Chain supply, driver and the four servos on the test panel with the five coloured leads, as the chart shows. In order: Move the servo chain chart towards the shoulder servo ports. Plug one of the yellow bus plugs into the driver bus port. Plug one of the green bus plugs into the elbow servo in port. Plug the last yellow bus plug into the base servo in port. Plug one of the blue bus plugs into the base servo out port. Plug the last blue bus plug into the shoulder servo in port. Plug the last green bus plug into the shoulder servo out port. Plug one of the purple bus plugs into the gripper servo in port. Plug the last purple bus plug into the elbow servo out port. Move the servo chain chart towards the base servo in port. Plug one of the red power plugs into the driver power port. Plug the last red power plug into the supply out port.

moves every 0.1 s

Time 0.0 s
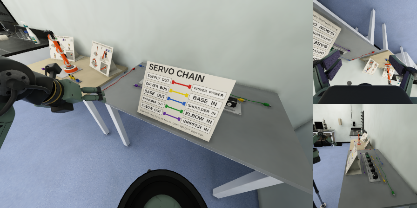C544 R435570330494579561404512475120e416581228

hold
hold
R501499502500499499500
R502498505500497497500
R503497509500495495500
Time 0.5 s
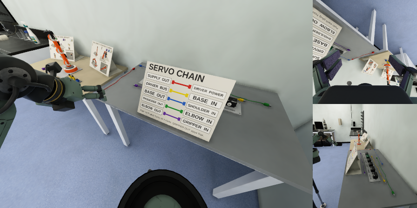C544 R436570331495579561405515472120e416580229

R504496513500494493500e496496516
R506495516500492491500e495497519
R508494520500490489500e495495523
R510493523500488488500e496491527
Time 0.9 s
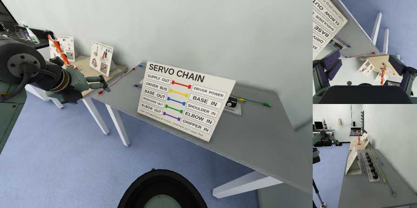C544 R439567339498580560413528460120e414578237

R513491525500487487500e496491528
R516490527500486485500e498488532
R518489530499484484500e499487536
R521489532499483483500e501487538
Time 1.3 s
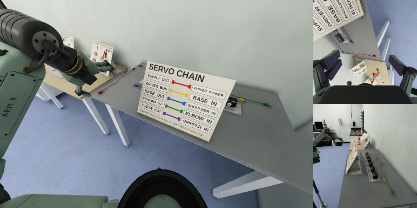C544 R446563351503581559433545441120e413573251

R524488534499482482500e503487540
R528487534498480480500e505489543
R531486534497479480500e508486544
R534486534497479480500e511486544
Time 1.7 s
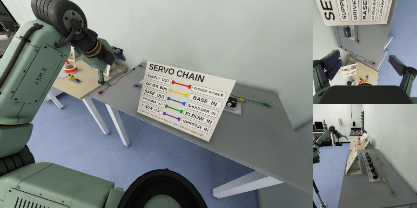C544 R459557366510582557469557424120e416567270

R537485533496479480500e514485543
R540485532496478480500e517485543
R541485529496478481500e519486541
R544484528495478480500e522486540
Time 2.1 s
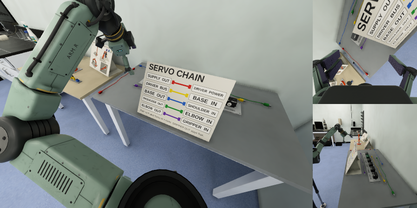C544 R477550380516582555513554417120e423560289

R545485525495478480500e523486536
R544485521495479482500e524487533
R545484518495480483500e526487532
R544485516495481483500e526488529
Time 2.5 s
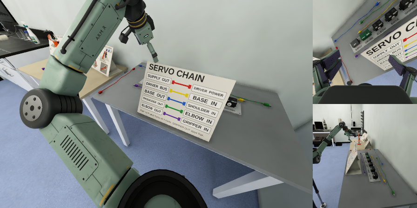C544 R496544389521582553551537423120e434553305

R543486514495482484500e526489525
R541487511495483485500e526490523
R538488509495484486500
R533489506495487488500
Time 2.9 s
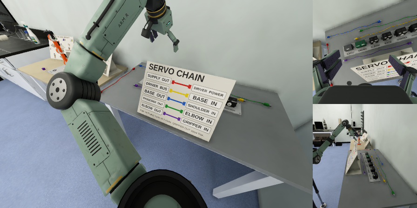C544 R513538393525581552575517437120e446548315

R531490504496488489500
R527491503496489491500
R522493502497492493500
R518494501498494494500
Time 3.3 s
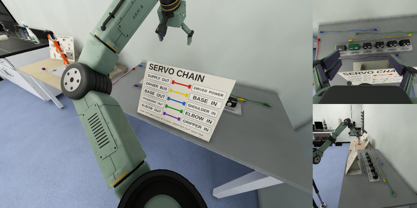C544 R525535394528581551585504448120e454544319

R512496501498495495500
R507497501499497497500
hold
hold
hold
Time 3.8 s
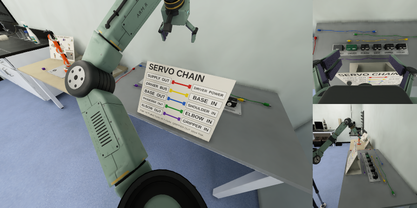C544 R527534395529581551587500451120e456543321

B503503497
B509509490
B517516482
B525524475
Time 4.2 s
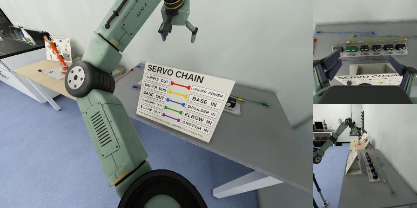C544 R527533395529581552587500451120e456544321

B530529470
B535533465
B539536460
B540537459
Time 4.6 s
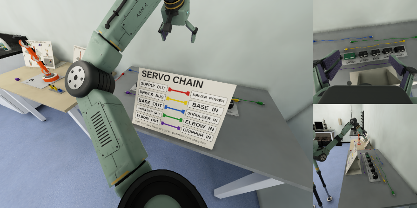C544 R527533395529581551587500451120e456543321

B540537459
B539536461
B534532465
B530528469
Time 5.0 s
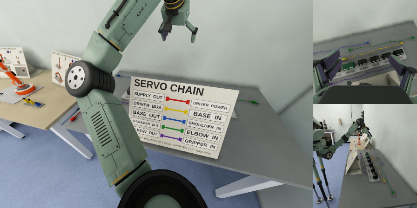C544 R527534395529581551587500451120e456543320

B524523475
B517517482
B509509490
hold
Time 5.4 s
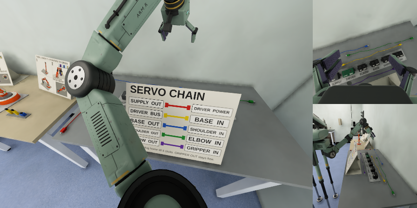C544 R527534395529581551587500451120e457543320

hold
hold
hold
hold
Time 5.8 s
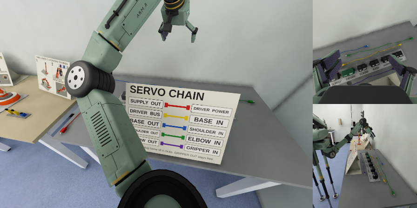C544 R527534395529581551587500451120e456543320

hold
R499500494501505499460
R498501489502510498460
R497502485503512497460
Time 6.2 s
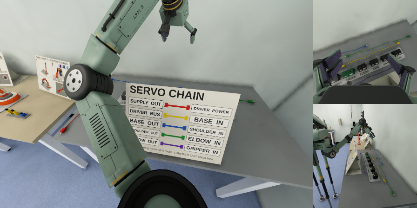C544 R527534392534580550583500445113e454546320

R497503482503513497460
R496504481502513498460
R496504482501513499468
R497504482501513499500e490513497
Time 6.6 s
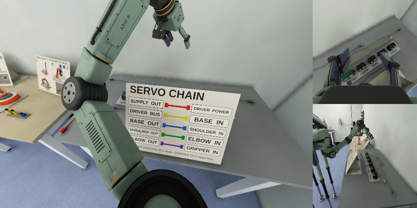C544 R525535384546576546571500430078e448554319

R497505482500512499500e491512497
R496505481499512500500e493512498
R496505482499513501500e496512500
R497505481498513501500e497509500
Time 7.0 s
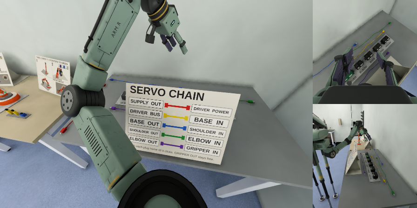C544 R523537376553576537556500417064e444560318

R497505481497513501500e498507500
R496505481496513501500e496500496
R496505482495513501500e493496492
R496505481494512502500e493492491
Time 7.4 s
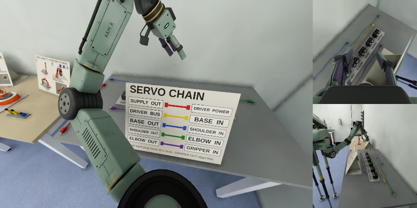C544 R522539368558578522540496408064e442560316

R496506481493512502500e495491492
R496506482492513501500e496492493
R496506482491513501500e498492495
R496506481491513502500e501495499
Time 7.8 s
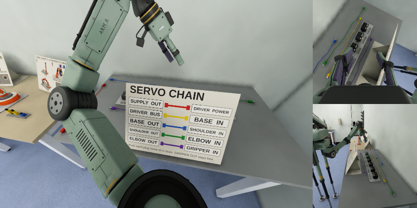C544 R520542360559581501522486403064e440557313

R495506481490513502500e502496500
R496507482489512502500e501495499
R496507482489512501500e502500502
R496508481488513501500e505505507
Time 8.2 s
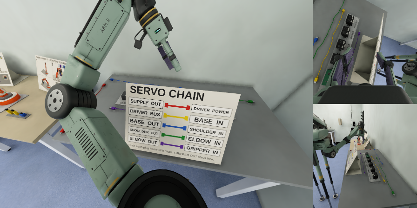C544 R518545351555581478504471404064e441556313

R496509483487513501500e507508510
R497509487487513501500e506501506
R498507490488512500500e503488498
R499504495492507500500e501486496
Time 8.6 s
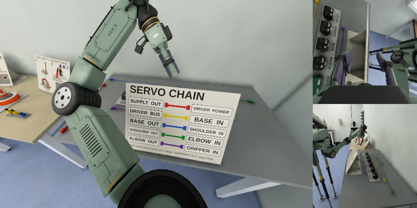C544 R517548345548575454487454412064e443555315

hold
R500500500
hold
R501502498
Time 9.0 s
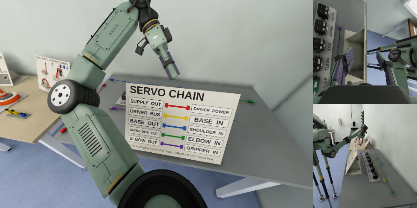C544 R517549345547573451485452414064e443554315

R508512491
R515523485500500500480
R518528482e490515495
R516526483500500500466e491511494
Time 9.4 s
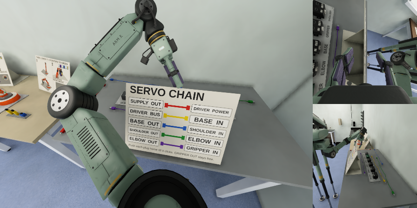C544 R522557339547574451485452414060e440559313

R511518488
R506510493
hold
hold
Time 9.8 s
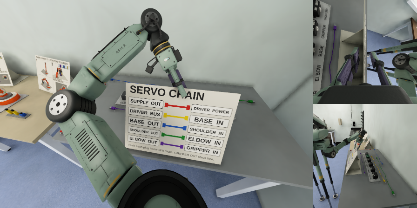C544 R525562335547574451485452414030e438561312

hold
R500500500500500500470
hold
hold
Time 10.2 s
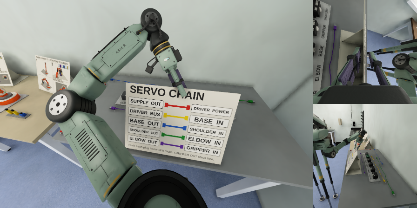C544 R525562336547574451485452414019e438561312

hold
hold
hold
R500500500
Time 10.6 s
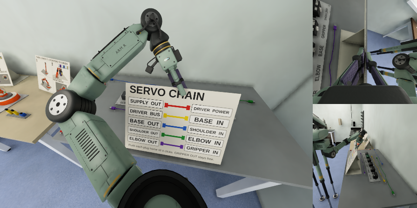C544 R525562336547574451485452414003e438561312

hold
hold
hold
R500498500
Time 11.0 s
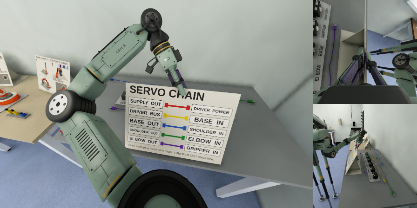C544 R525562336547574451485452414003e438561312

R500494500
R500486500
R500475500
R500476500e506485501
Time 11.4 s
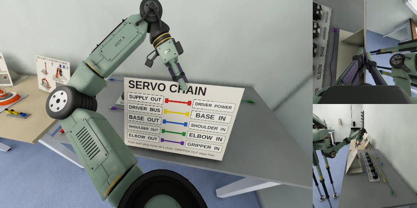C544 R525555336547574451485452413002e440558313

R500487500
hold
hold
R500500500499500500500
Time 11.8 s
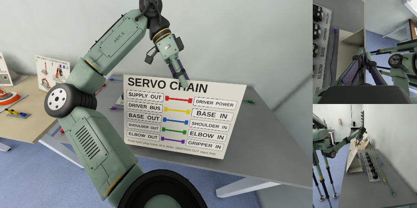C544 R525554336547574451485452413002e440556313

R509499498
R524499495
R539500493e516491512
R548500492e521487514
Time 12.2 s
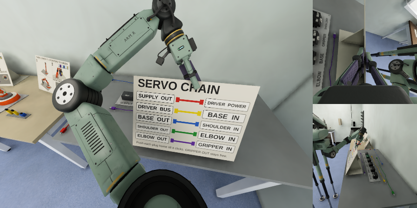C544 R538554333547573451485452414003e444554316

R553499490e528494521
R553499490e533502526
R553500490e538506528
R555500490e541507527
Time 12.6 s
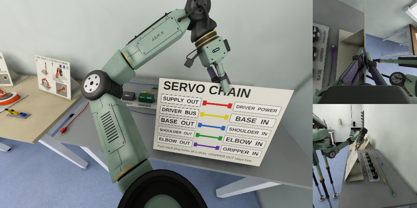C544 R561554329546574451485452414003e459553327

R555500490
R554500490e544503520
R553500490
R554500490
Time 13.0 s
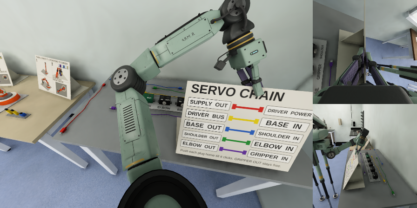C544 R585554324546574451485452414003e478554335

R555500490e544491508
R554501490e548497508
R555501491e552503507
R554502491e551502503
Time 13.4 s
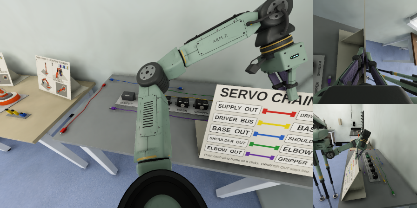C544 R609555320546574451485452414003e499553339

R555502490e549497498
R555503490e548494494
R555504490e549495491
R554506491e548497489
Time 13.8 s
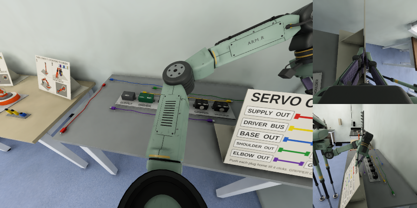C544 R633557315546574450485452414003e521551336

R547508492e542499489
R536510493e531502491
R521510497
R509509500
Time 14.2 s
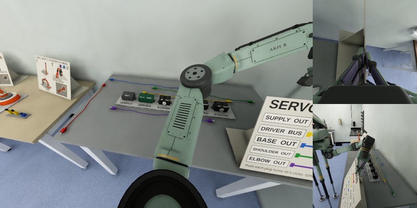C544 R646561313547573451485452414002e535552333

R501506501
R499504501
hold
hold
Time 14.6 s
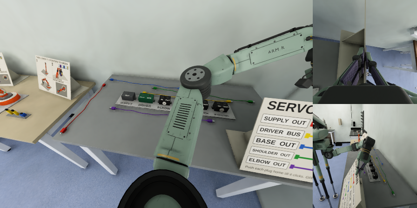C544 R646563313547573450485451414002e535553333

hold
R500501499500500500528
hold
hold
hold
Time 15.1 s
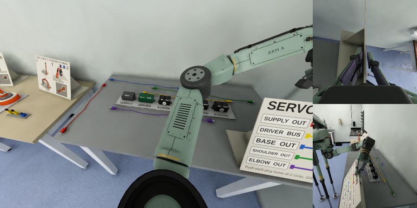C544 R646563313546573450485451414017e535553333

hold
hold
R498498502
R491486509
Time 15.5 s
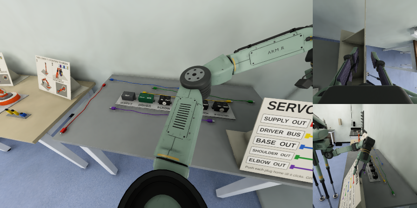C544 R646563313547573450485451414034e535553333

R484472518500500500496
R479465523e492482496
R479468521
R487480513
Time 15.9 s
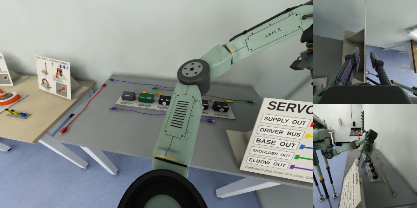C544 R638550322547573451485451414030e532547332

R496493505
hold
hold
hold
hold
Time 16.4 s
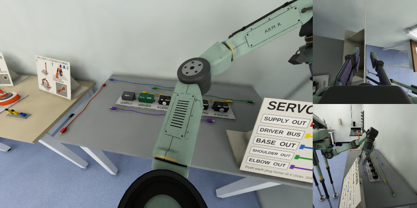C544 R637548323547573451485451414030e532546332

R490503507507500503500
R479506514514501507500e493491498
R471509518517500509500e488492500
R468512521517499509500e481491502
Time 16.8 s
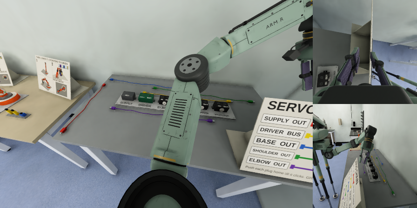C544 R629550328540584464488465407030e529543331

R467513522516499509500e477489501
R467514522516499509500e476488500
R467515522516498509500
R467515522516497510500
